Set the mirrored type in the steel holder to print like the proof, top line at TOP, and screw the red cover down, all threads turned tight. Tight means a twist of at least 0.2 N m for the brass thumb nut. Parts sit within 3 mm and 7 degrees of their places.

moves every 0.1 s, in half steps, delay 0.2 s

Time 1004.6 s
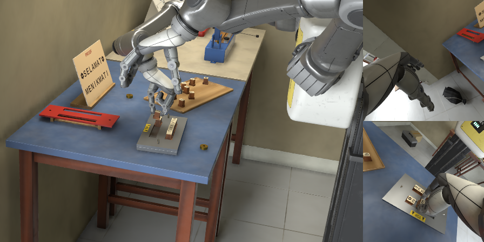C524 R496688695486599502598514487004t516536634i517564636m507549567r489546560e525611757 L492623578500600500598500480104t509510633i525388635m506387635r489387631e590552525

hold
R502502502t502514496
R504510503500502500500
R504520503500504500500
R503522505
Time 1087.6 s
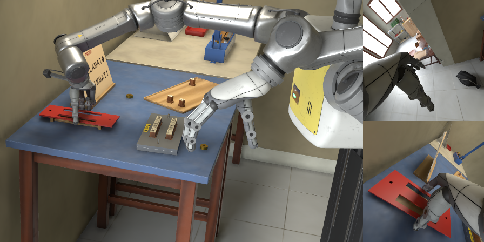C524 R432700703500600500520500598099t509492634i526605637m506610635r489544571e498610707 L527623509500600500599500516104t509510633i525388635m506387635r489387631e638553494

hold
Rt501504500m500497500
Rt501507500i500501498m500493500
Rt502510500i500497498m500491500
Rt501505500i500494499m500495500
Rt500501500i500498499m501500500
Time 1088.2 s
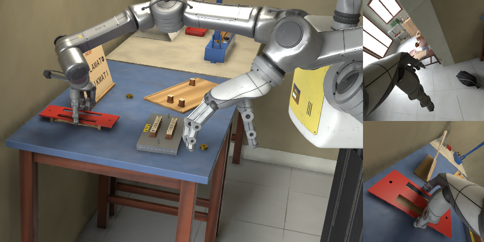C524 R432700703500600500520500598088t510499634i526604636m506604635r489544571e498610707 L527623509500600500599500516104t509510633i525388635m506387635r489387631e638553494

Rt500508501i500499501m500497500
Rt501516501i499496501m500493500r500500497
Rt501522501i499492502m500490500
Rt501520500i499491501r500500497
Rt501520500m500489499r500500497
R502494500t500519500i500490501r500500497
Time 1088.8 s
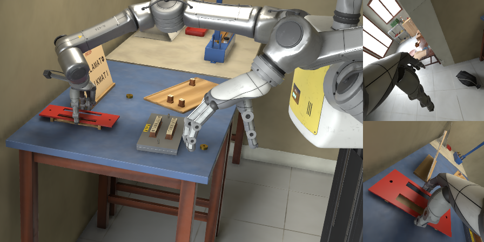C524 R432700703500600500520500598085t511502634i525603636m507603635r489544568e498610707 L527623509500600500599500516104t509510633i525388635m506387635r489387631e638553494

R502486500t500519500i500491501r500501497
R502472500t500520500r500501497
R502458500t500520500r500501497
R510456500t500520500r500501497
R523468497500502500500t500520500
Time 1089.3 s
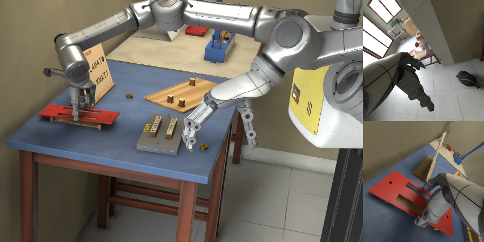C524 R432696703500600500520500598085t511502634i526603636m507603635r489545563e499607708 L527623509500600500599500516104t509510633i525388635m506387635r489387631e638553494

R540478492500508500500t500519500m499489500r500501498
R557480489500512500500t500519500r500501499e510468520
R572478486500518500500t501520500
R583478482498526500500t501520500
R587480481498532498500t500519500
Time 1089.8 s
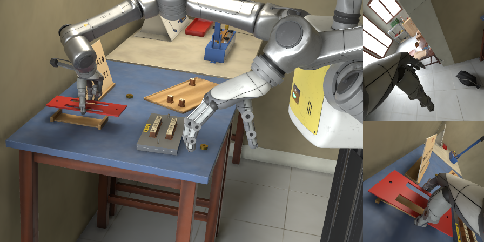C524 R442689701499600500526500597085t511502634i526603636m507603635r489546560e502598714 L527623509500600500599500516104t509510633i525388635m506387635r489387631e638552494

R587484481498538498500t500519500
R589490481500546498500t500519500
R589494481500552498500t500519500
R589498481498556498500t500519500m500489500
R589502481498562498500t500519500
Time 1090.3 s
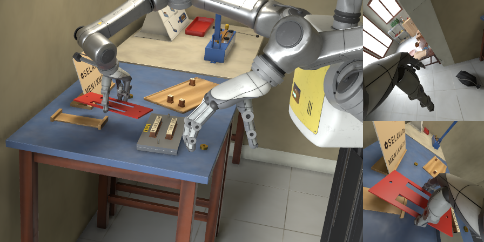C524 R464685696499600500556500583085t511502634i526603636m506603635r489546560e506595723 L527623509500600500599500516104t509510633i525388635m506387635r489387631e638553494

R589508481498570498500t500519500
R589512481498574498500t500519500e524514542
R585514482498576498500t500519500e529514547
R581516484498578498500t500519500e535512550
R568516485498568498500t500519500
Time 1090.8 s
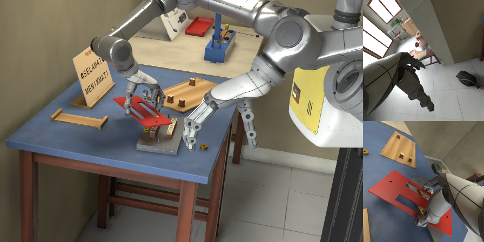C524 R487687691499600501593501537085t511502634i526603636m507603635r489546560e513597734 L527623509500600500599500516104t509510633i525388635m506387635r489387631e638553494

R551514490498554498500t500519500
R532510494498536498500t500519500
R519506496498520500500t500519500
R509502498498508500500t500519500
Rt500519500
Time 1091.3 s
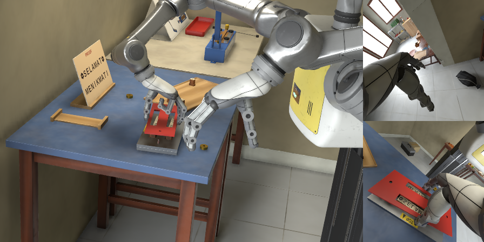C524 R500691688500600501599500489085t511502634i526603636m507603635r489546560e520599743 L527623509500600500599500516104t509510633i525388635m506387635r489387631e638553494

Rt500519500
Rt500519500
Rt500519500
R502502498500502500500t500519500
R501512496502502500500t500519500
R499514496504502501500t500519500
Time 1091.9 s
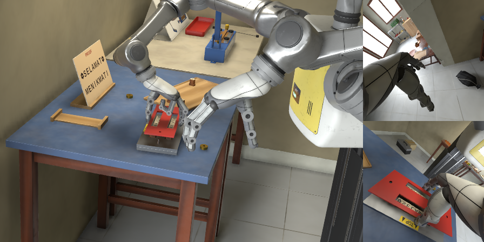C524 R501691687500600500599500487085t511502634i526603636m507603635r489546560e520599743 L527623509500600500599500516104t509510633i525388635m506387635r489387631e638553494

Rt500519500
R500500498t500519500
R502498500t500519500
Rt500519500
Rt500519500
Rt500519500
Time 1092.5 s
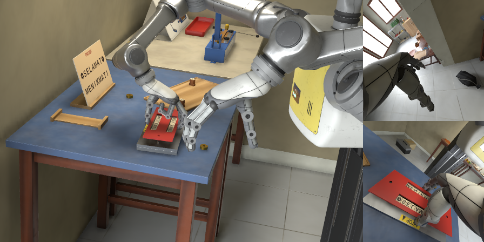C524 R500694687500600502599500486085t511502634i526603636m507603635r489546560e519601742 L527623509500600500599500516104t509510633i525388635m506387635r489387631e638553494

Rt500519500
R502500500500498498500t500519500
R502502500t500519500
R502504500t500519500
R502504500t500519500
R502504500t500519500
R502506498t500519500
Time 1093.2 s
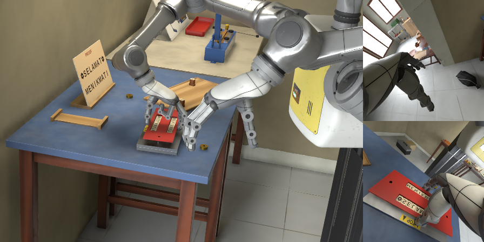C524 R500695687501600502599499487085t511502634i526603636m507603635r489546560e518601742 L527623509500600500599500516104t509510633i525388635m506387635r489387631e638553494

R502508498t500519500
R502508500t500519500
R502506500t500519500
R504504501t500519500
R504504501t500519500
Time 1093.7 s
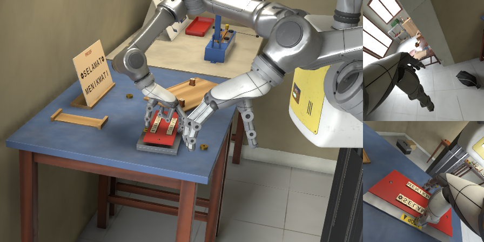C524 R500697687501600502599499487085t511502634i526603636m507603635r489546560e517603741 L527623509500600500599500516104t509510633i525388635m506387635r489387631e638553494

R502502502t500519500
R502502502t501519500
R502504500t501519500
Rt501520500
R502498500500500500500t501520500
Rt501520500
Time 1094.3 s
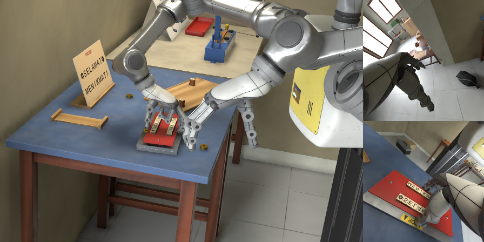C524 R501697687501600502599499487085t511501634i526602636m507603635r489546560e517603741 L527623509500600500599500516104t509510633i525388635m506387635r489387631e638553494

Rt501520500
Rt501520500
Rt501520500
Rt501520500
R502500500502500502500t500517500i499493501m499491500
Rt500507500i500497500m500496500
R502498502t500499500i500501500m500500501
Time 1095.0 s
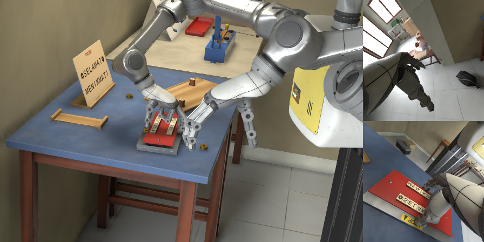C524 R501697687501600502599499487085t511502634i526603636m507603635r489546560e517603741 L527623509500600500599500516104t509510633i525388635m506387635r489387631e638553494

Rm500501500
Ri500501500m500501500
Rt500500501i500501500m500501500
Rt500499500i500502500m500503500
Rt499493500i500503501m500507500r500499502
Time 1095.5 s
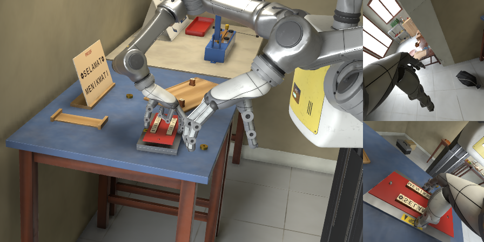C524 R500697687501600502599499487089t510499634i526604636m507604635r489546560e517603741 L527623509500600500599500516104t509510633i525388635m506387635r489387631e638553494

Rt499494500i500504500m500507500r500499506
Rm500506500r500497507
Rr500498507
R502488498r500499505
R502476498m500498500
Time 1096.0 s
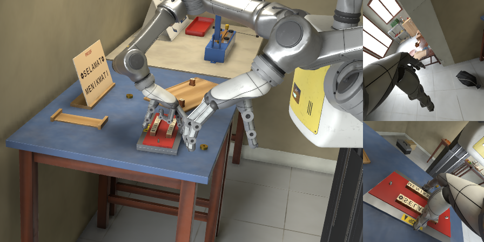C524 R500697687501600503599500487100t509493634i526606637m507613635r489543568e518603741 L527623509500600500599500516104t509510633i525388635m506387635r489387631e638553494

R502462500m500497500r500500502
R502456500m500497500
R500460500
R500474500
R502486500
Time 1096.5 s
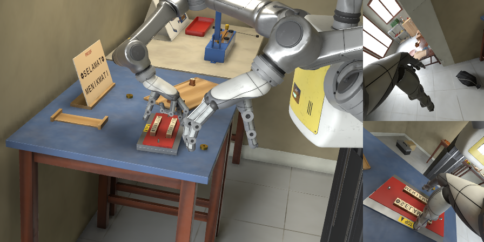C524 R501689687500600503599500487099t509493634i526605637m507610635r489543571e519598743 L527623509500600500599500516104t509510633i525388635m506387635r489387631e638553494

hold
hold
hold
R491496523500488500500t500501500i500504499m500497500
R482494547498476500500t501505500i500501499m500494500
R470492576498462500500t501508500i500497499m500491500
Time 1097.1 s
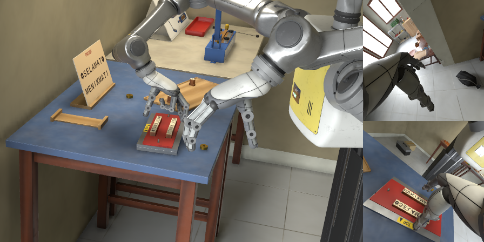C524 R500687687501600503599500487098t509493634i526606637m507609635r489543571e520598743 L527623509500600500599500516104t509510633i525388635m506387635r489387631e638553494

R462492596500450500500t502510500i500492499m500490500
R452494617500440500500t502509500i500491499m500489500e509484506
R448498628500434500500t502509500i500491500m500489500e509484506
R446500634502432500500t502510500i500491500m500489500e511488508
R446504634502430500500t502510500i500490500m500490500e514490511
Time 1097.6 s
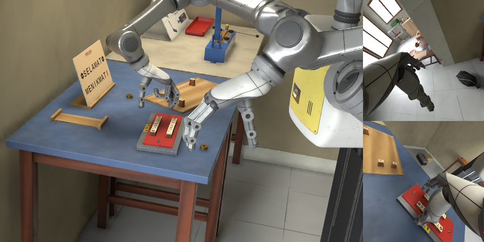C524 R490686711501600500596499529074t511506634i526597635m507595635r489543571e523595746 L527623509500600500599500516104t509510633i525388635m506387635r489387631e638553494

R446508634502430502500t502509500i500489500m500490500e516492513
R449510633502430502500t502509500i500489500m500495500
R450512625502436502500t501503500i500495500m500495500
R457514614502442502500t500503500i500495500
R466512589502454502500t500499500i500499500m500499500
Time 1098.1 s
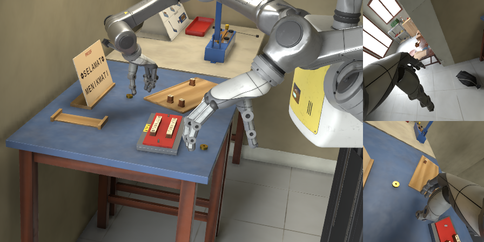C524 R476688745501600499561500579044t514520634i526581636m507581635r489543571e528593750 L527623509500600500599500516104t509510633i525388635m506387635r489387631e638553494

R475508562502466502500t500505499i500496499m500498499r500500499
R485506536502480502500t500501500i500499500m500499500r501500500
R494502519502490502500t500502500i500499500
R499500506502496502500t500506499i500497499m500497499r500500499
Rt500501500i500499500m500499500r499500500
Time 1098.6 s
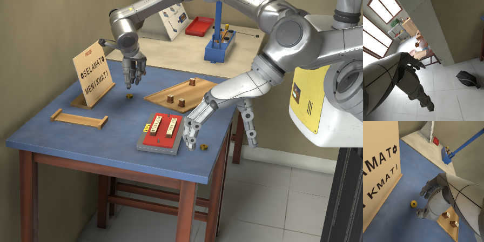C524 R469691763501600499533500594038t514523634i526577635m507577635r490543571e531594753 L527623509500600500599500516104t509510633i525388635m506387635r489387631e638553494

Ri500501500m500501500
Rr500500501
R502500500
R502516498
R502534498
R502544498
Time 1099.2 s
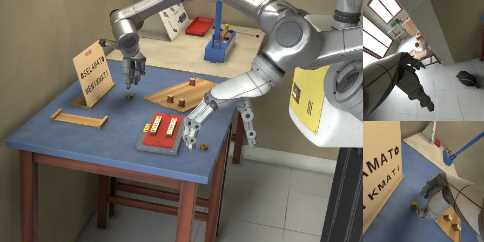C524 R468692763500600500532500595037t514524634i526577635m507578635r489543571e531595753 L527623509500600500599500516104t509510633i525388635m506387635r489387631e638553494

R502542500
R502528500
R502516498
R502506498
hold
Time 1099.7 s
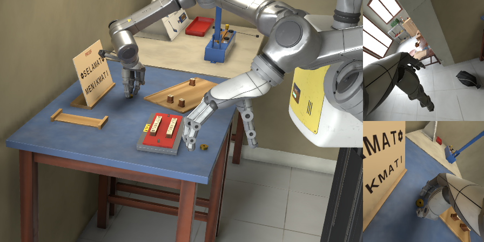C524 R468702763500600500532500595038t514524634i526577635m507578635r489543571e528600752 L527623509500600500599500516104t509510633i525388635m506387635r489387631e638553494

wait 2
R500500498
R500502498
R500502498
R500504498
hold
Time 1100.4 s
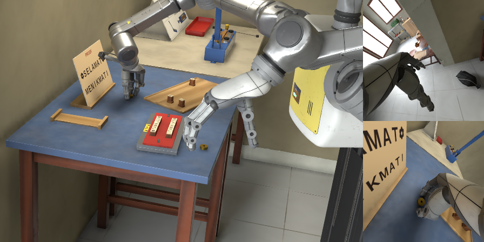C524 R468702763500600500532500595037t514525634i526578635m507578635r489543571e528600751 L527623509500600500599500516104t509510633i525388635m506387635r489387631e638553494

R500498500
Rt500498500
hold
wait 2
Rt500501500
Rt500503500i500497500m500497500
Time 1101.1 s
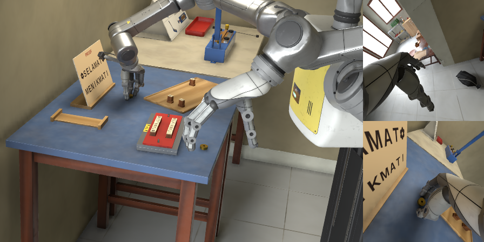C524 R468702763500600500532500595038t514523634i526578635m507578635r489543571e528600751 L527623509500600500599500516104t509510633i525388635m506387635r489387631e638553494

Rt501506500i500494500m500494500
Rt501509500i500491500m500491500
R502500498t502510500i500490500m500490500
Rt502510500m500496500
Rt500502500i500495500m500495500
Rt500501499i499498499m500498499
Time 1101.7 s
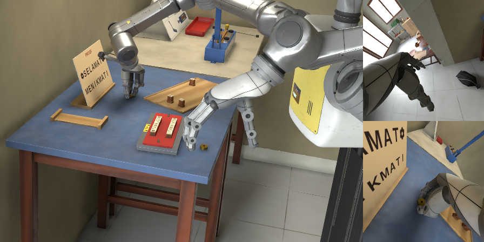C524 R468702763500600500532500595019t516533634i526568636m507567635r489543571e528600751 L527623509500600500599500516104t509510633i525388635m506387635r489387631e638553494

R502500500t500507497i499495498m500495498r500500497
Rt501515495i499493497m500494497
Rt501517495i499493498r500500497
Rt501516495i499493498m500493497r500500497
Rt501515496r500500497
R502496500t501515496i498492498r500500497
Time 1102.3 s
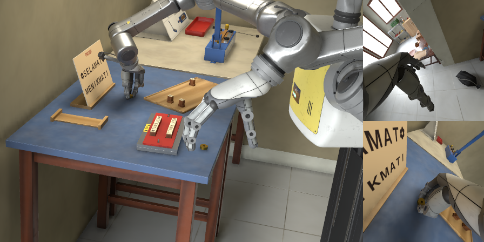C524 R468702763500600500532500595016t516534633i526566635m507566635r489543568e528600751 L527623509500600500599500516104t509510633i525388635m506387635r489387631e638553494

R502488500t501515496r500501497
R502476498t501515495r500501497
R502462498t501515495r500501497
R506460491500492500500t501515495
R517466477500476500500t501514495r500501498
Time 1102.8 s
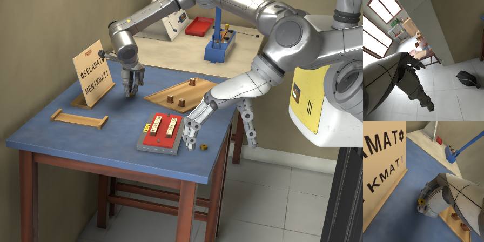C524 R468699763500600500532500595016t516534634i526567635m507566635r489544563e529598752 L527623509500600500599500516104t509510633i525388635m506387635r489387631e638553494

R531470459500458500500t501514495
R544466444500440500500t501514496r500502499
R553466431500426500500t501514496
R561468420500416500500t501514496
R564474415498410500500t501515496
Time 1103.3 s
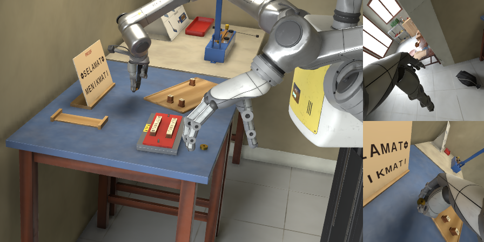C524 R475691754500600500497500600016t516534633i526567635m507566635r489546560e541589759 L527623509500600500599500516104t509510633i525388635m506387635r489387631e638553494

R564482413498408500500t501515495
R565492411498406500500t501515495
R564502413498406498500t501515495
R562508417498410498500t501514496
R559514422498418500500t500514496
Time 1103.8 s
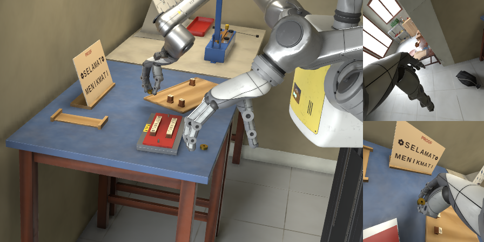C524 R491686731500600501424499565016t516534633i526567635m507566635r489547560e561585767 L527623509500600500599500516104t509510633i525388635m506387635r489387631e638553493

R550516435498432500500t500514496
R538516453498448500500t500514496
R526514471498466500500t500515495
R513510484498482500500t500515495
R507504493498492498500t500515495
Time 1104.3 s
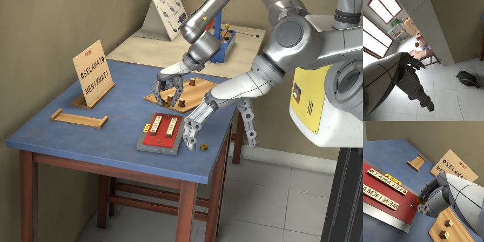C524 R503689714500600501400499508016t516534634i526567635m507566635r489547560e568585769 L527623509500600500599500516104t509510633i525388635m506387635r489387631e638553493

Rt500514496
R502500500498500500500t500514496
Rt500514496
Rt500514495
R502500500498500502500t500515495
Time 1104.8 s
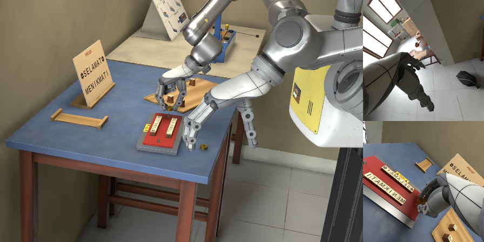C524 R505691713500600500400500502016t516534633i526567635m507566635r489547560e568585769 L527623509500600500599500516104t509510633i525388635m506387635r489387631e638553493

R500504500493500505500t500514496i499492497
R500506500493500507500t500514496
R502506500t500514496
R502506498t500515496
Rt500515496
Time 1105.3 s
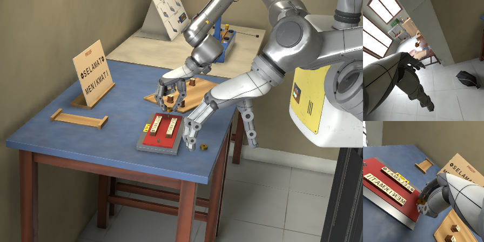C524 R504692713497600496400497502016t516534633i526566635m507565635r489547560e569586769 L527623509500600500599500516104t509510633i525388635m506387635r489387631e638553493

Rt500515496
R502498500t500515496
Rt500515496
Rt500515496
Rt500515495
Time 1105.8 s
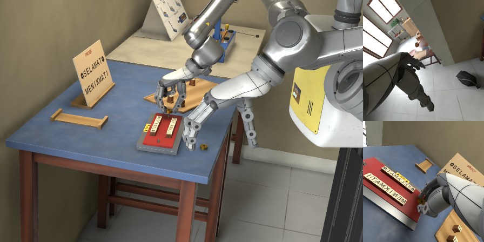C524 R504693713497600496400497502016t516534634i526566635m507565635r489547560e568586769 L527623509500600500599500516104t509510633i525388635m506387635r489387631e638553493

R502498498502500498500t500515495
R502500498507500495500t500515495m499494498
R500502500507500493500t500515496e475498491
R500504500505500497500t500514496
R500504500t500514495
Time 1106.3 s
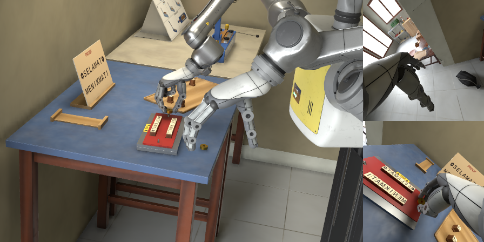C524 R504693713499600499400499502016t516534634i526566635m506566635r489547560e566586769 L527623509500600500599500516104t509510633i525388635m506387635r489387631e638553493

R504506501t500514495
R502506500t500514495
R502504500t500514496
R502504500t500514496
R502504500t500514496
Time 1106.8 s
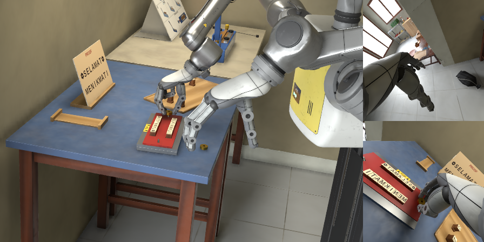C524 R504695713500600500400500502015t516534633i526567635m506565635r489547560e564586768 L527623509500600500599500516104t509510633i525388635m506387635r489387631e638553493

Rt500514496
R502502500t500514496
Rt500514496
Rt500514496
Rt500514496
R502500500500512500500t500514496
R504498501500534500500t500514496
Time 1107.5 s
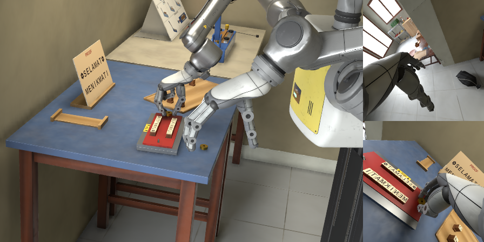C524 R504695713500600500400500502015t516534634i526566635m506565635r489547560e563586768 L527623509500600500599500516104t509510633i525388635m506387635r489387631e638553493

R504498501500562500500t499514496
R504498499500590498500t499514496
R504500499500606498500t499514496e384522450
R504500499502610498500t499514496
R502498498502610498500t499514496
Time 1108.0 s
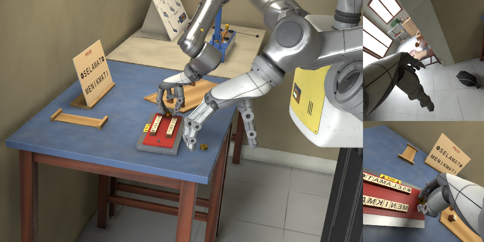C524 R505695713500600499420501560015t516535634i526567635m506565635r489547560e546589762 L527623509500600500599500516104t509510633i525388635m506387635r489387631e638553493

R504500499502610498500t499514496
R504500501502610498500t499514496e439528459
R504500501502610498500t499514496
R502498500500610500500t499514495i498491497
R502500500500610500500t499514495
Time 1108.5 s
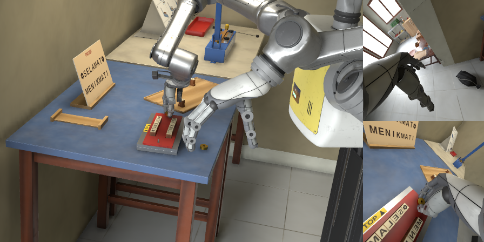C524 R505695712500600500508500600015t516534634i526567635m506564635r489547560e528597751 L527623509500600500599500516104t509510633i525388635m506387635r489387631e638552494

R502500500500610500500t499514495e496522499
R502498500498610500500t499515495
R502498500498610500500t499515495m501496498
R502498500498610502500t499515495
R504498503500610502500t499515495e533504527
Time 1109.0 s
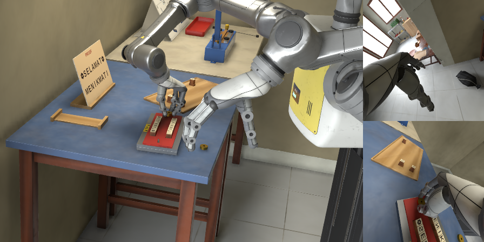C524 R504695712501600500588499547015t516534634i526566635m506564635r489547560e528603752 L527623509500600500599500516104t509510633i525388635m506387635r489387631e638553494

R502500502500610502500t499515496i498492498
R502498502500610502500t499516495i498493498
R502498502498612502500t499516495
R502500502497612504500t499516495
R504498503499610504500t500516495
